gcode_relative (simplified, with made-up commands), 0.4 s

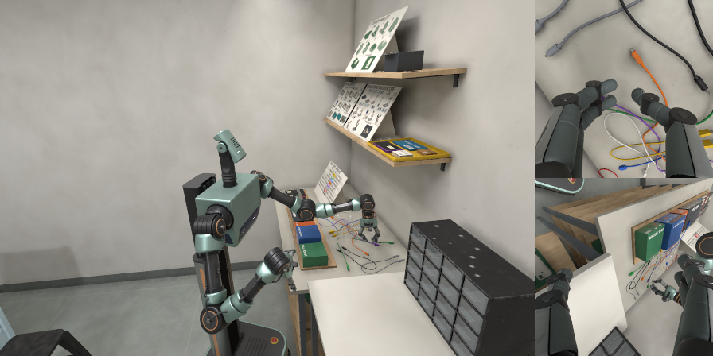R 364 -128 1031, 1 71 -70, -23 69 69, 126, tips 0 -75 146, 12 74 147, -12 74 147. L 665 365 900, 9 7 -99, -99 -10 -10, 18, tips 0 18 146, 12 -16 147, -12 -17 147. Base. Camera 636 -1033 1800, -34 87 -35, 94 33 -8

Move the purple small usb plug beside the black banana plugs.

T2 G91 G1 X6.3 Y14.0 Z1.4 A2.4 B-0.3 C-15.7 S17.5
